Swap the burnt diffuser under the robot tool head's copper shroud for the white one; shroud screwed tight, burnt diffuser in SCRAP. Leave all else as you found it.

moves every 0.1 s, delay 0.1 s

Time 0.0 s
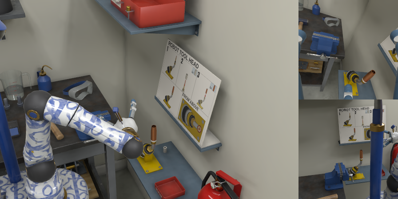C532 R477702532478521595597517519142t500418647i571541647m429541647e418654482

hold
R503502503498501501500t500506500i495497500m505497500
R508505508494503501500t500512500i490494500m510494500
R514509515490505502500t500511500i490494500m510494500
R520513522485507503500t500509499i491495499m509495499
R525516527481509504500t500506500i491495500m509495500
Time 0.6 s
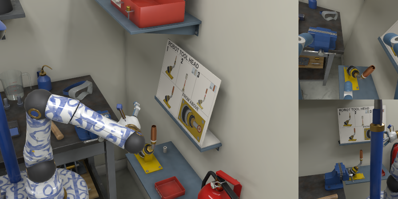C532 R481705536482530594597521512124t500430647i561535647m440535647e418653483

R529518531479511505500t500505500i490495500m510495500
R531519532478512505500t500506500i490494500m510494500
R532520533477512505500t500507500i490494500m510494500
R531520534477512505500t500508500i490494500m510494500
R529520536477513504500t500508500i490494500m510494500
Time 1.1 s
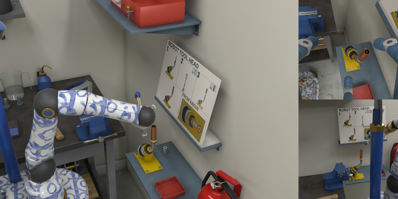C532 R499718554492566574593531482092t500441647i545526647m455526647e428655487

R521517531478514500500t500508500i491495500m509495500
R511510521479517495500t500508500i496498500m504498500
R503505513481518491500t500508500i496498500m504498500
R500503511481518490500t500510500
R501503510482517491500t500504499i492495498m508495498
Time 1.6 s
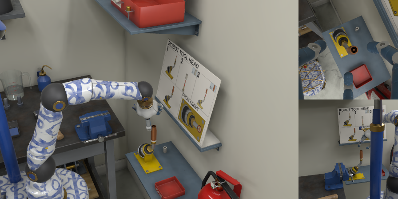C532 R505724563512587548586515451073t500452647i537521647m463521647e428655495

R500503510484515492500t500516497i477487493m523487493
R500503508487512493500t500501500i499499500m501499500
R500502506491508494500t500500501i507504502m493504502
R500501503495505496500
R500500501
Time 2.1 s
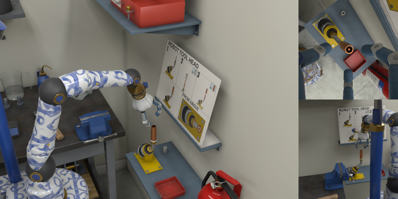C532 R506726566530593522574492433059t500459646i531518646m469518646e424654503

hold
hold
R500501500499500501500t500501500i499500500m501499500
R503505500497499503500t500505500i495497500m505497500
R506510501495498506500
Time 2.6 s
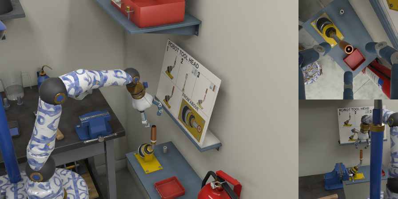C532 R507727566530594519574490433063t500460647i534520647m466520647e426654504

R510517502492496511500t500505500i495497500m505497500
R511522503490495514500i498499499m503499499
R510526503489495515500t500508498i491495497m509495497
R506526502490496514500t500502499i497498499m503498499
R502523501492497510500t500507498i491495498m509495498e530521510
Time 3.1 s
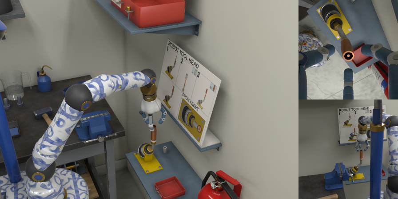C532 R510738567506600504580498440044t500469646i526515645m475515645e448665510

R501519500495498506500t500500501i501500502m499500502
R500516500498499503500t500502501i499500501m501500501
R500514500t500499501m499500501
R500509499t500506498i492496497m508495497
Rt500501500i499499500m501499500
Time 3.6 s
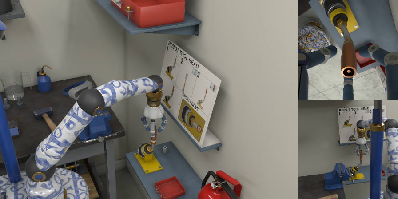C532 R510746567500600500581500442039t500471646i523514646m477513646e454669511

Rt500506499i493495498m507496498
Rt500499502i502501502m498501502
Rt500503501i498499501m502499501
Rt500503501i499499502m501499502
Rt500505500i497498501m503498501
Rt500505500i496498500m504498500
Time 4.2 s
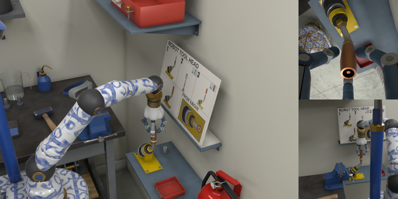C532 R510746567500600500581500442029t500476647i519511647m481511647e454669511

Rt500505500i495497500m505497500
Rt500505500i499500500m505497500
Rt500503499i495497498m505497498
Rt500509496i487493493m512493493
Rt500514492i480489488m518490488
Rt500511494i484491491m515492491
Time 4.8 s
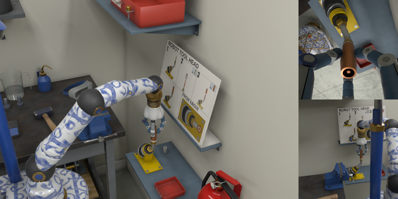C532 R510746567500600500581500442022t500481647i517510647m484509647e454669511

Ri485491492
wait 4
R499498501
hold
hold
R500498500500495500500t500513494i483489490m517491490
R500498500500490500500t500514494i481488489m519490489
R500498500500486500500t500515493i480488488m520490488
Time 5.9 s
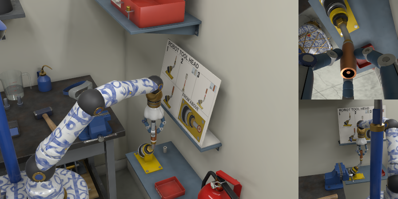C532 R511746567500600500585500447021t500481646i516510646m484508646e454669511

R499498500500483500500m521490488
R499498500500481500500i481487488
R500498500500481499500
R500499500500481499500i483484488m523493487
R500498500500481500500i485483489
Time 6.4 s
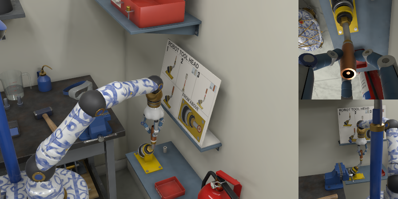C532 R511746567500600500597500475021t500482646i513512646m482505646e455670510

R500498499499481500500i487482489m525496488
R500499499499479500500
R500498499500472500500i488480489m526498487e506504494
R500498499500464500500
R500499500500454499500
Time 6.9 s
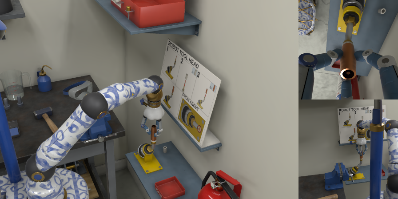C532 R511746567500600500598500517020t500482646i515511646m483506646e457671508

R500499501500445499500i483483488m522495488e510508491
R500499502500440500500
R500499502499439500500i481486488m519493489
R499499502499440499500
R498499501500440499500e511510490
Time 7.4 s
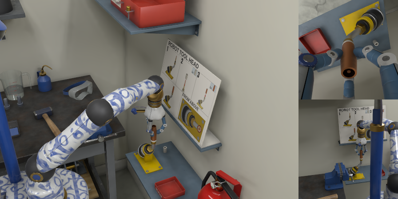C532 R511746567500600499527501596021t500481646i518508647m487510646e462676503

R498499501500440500500i479486488m518492490
R499499501500439500500
R498499501499439499500e511513493
R498499500500442499500
R499499500500451500500
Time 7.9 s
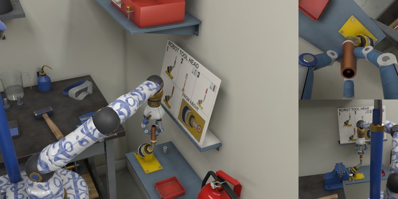C532 R511746568500600500434500575020t500481646i518508647m486509646e467681500

R499499500500463500500t500511495i484490491m514494492
R499499500500481499500t500504499i495496498m505498498
R499500500500498499500t500499500i501500500m499500500
R499500500500513500500t500499500i501500500m499501500
R500500500500525501500t500498500i502500500m499501500
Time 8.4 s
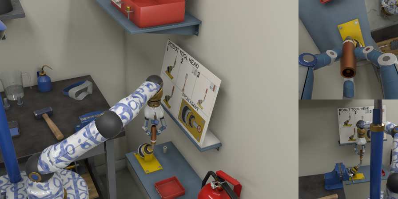C532 R511746568500600500412500547024t500479647i519509647m485510646e469683498

R500499500500539501500t500498499i502501499m499501499e495494503
R500499500500550500500t500496499i504503499m494503499
R500499500500555500500t500495500i503503500m494503500
R500499500501556500500t500497500i502503500
R500499500501557501500m497501501e491490505
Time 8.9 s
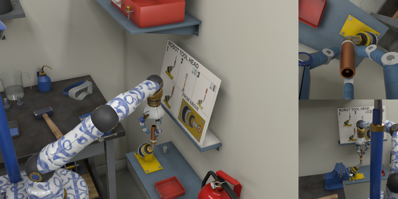C532 R511746568500600500479500598035t500474646i523512647m479513646e465678502

R500499499501557501500i500501500
R500499499500556501500
R499499500500556500500
R500499500500556500500e491493507
R500499500501556500500
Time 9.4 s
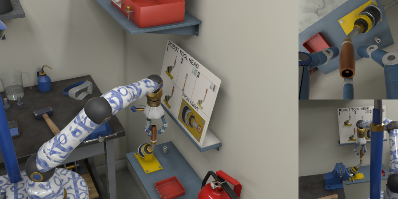C532 R510745568500600499566500575036t500474646i523513646m478513647e460674505

R500499500501556501500
R500499500501556501500t500500501
R500499500501556500500
R500499499500554500500t500502500i498499500m502498500e493495507
R500499499500545500500t500505500i496498500m504497500
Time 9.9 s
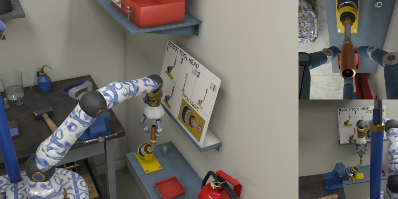C532 R510745568500600500596500473035t500474647i523513646m478513647e455670510

R500500500501533500500t500506500i496498500
R500500500500520500500t500505500i496498500m504497500
R500499500500509500500t500505500i496498500m504498500
R500500500500503500500t500505500i496498500m501500500
Rt500500499i496498500
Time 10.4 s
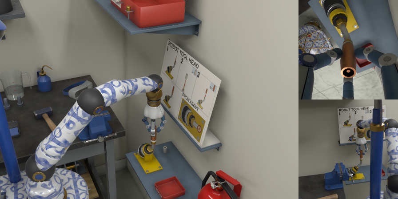C532 R511745567500600500581500441024t500481647i517510647m482511647e453669512

Rt500504498i496498498m505497498
Rt500509496i489493494m513492494
Rt500513495i486491492m517489492
Rm516490492
R500499500500493500500m515491492
R500499500500481500500
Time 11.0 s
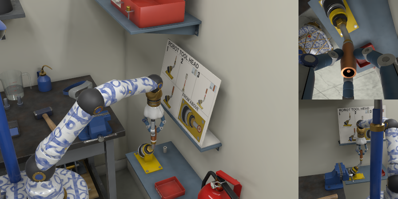C532 R511745567500600499582499442021t500482647i516509646m483510647e453669512

R500499500500467500500
R500499500500454500500
R500499500500446499500t500512494i485492492m516491491e509506490
R500500500500444499500t500514493i483491491m518490490
R500499499500444499500t500516492i482490489m520489488
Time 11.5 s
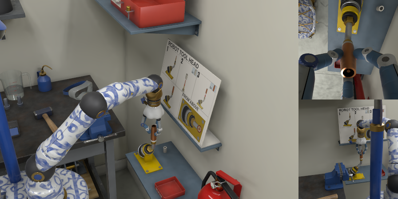C532 R510745567500600500597500523021t500482646i516509646m483510647e457671507

R500499499499443500500i481489489m521488488
R500500500499443500500e511509490
R500499500500444499500i481489488
R500499499500444499500
R500500500500443500500e511511491
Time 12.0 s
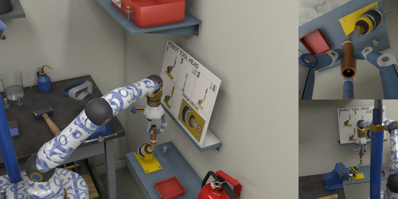C532 R510745567500600500539500592021t500482646i516509646m483510647e461674503

R500500500499443500500
R500499499500443499500e512513492
R500500500500444499500
R500500500500444500500
R500499500500448499500
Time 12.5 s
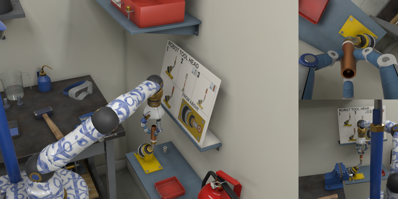C532 R511745567500600500441500581021t500482646i515509646m483510647e466680499

R500500500500458499500e508510495
R500500500500473500500t500508496i490494495m511494494
Rt500501500i500500501m501500500
R500500500500506500500t500499500i501500500m499500500
R500500500500519500500t500498500i501501500m499501500
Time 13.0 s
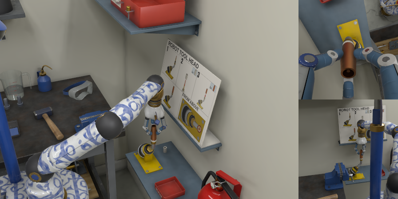C532 R511745567500600500410499543024t500481647i517510647m482511647e470684497

R500500500500532500500t500498499i501501499m498500499
R500500500500545501500t500497500i502502500m498501500
R499499500500554501500t500494500i505503500m496502500e492490506
R500499501500556501500
R500500501500556501500
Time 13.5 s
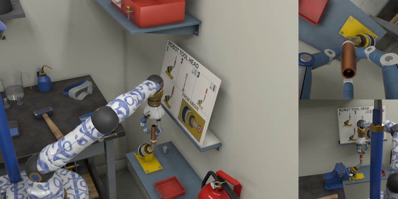C532 R511745567500600500469500595034t500475647i521512646m479512647e465679500

R500500500500557500500
R500499500500556500500e491490507
R500499500500556501500
R500500500501556501500
R500500500501556500500
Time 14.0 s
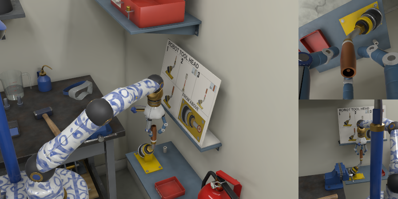C532 R511745567500600500566500575036t500474646i523513646m478513647e460674505

R500499500500556500500e491493508
R500499500500556501500
R500500500501556501500
R500500500501556500500
R500500500500550500500t500505500i496498500m505497500
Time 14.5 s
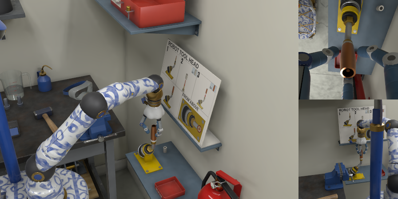C532 R511745567500600500598500481036t500474646i523513646m478513647e455670510

R500499500500539501500e496498505
R500499500500526500500t500505500i496498500m505497500
R500500500500514500500t500505500i496498500m505497499
R500500500500506500500t500505500i496498500m505497499
Rt500502500i496498500m501499499
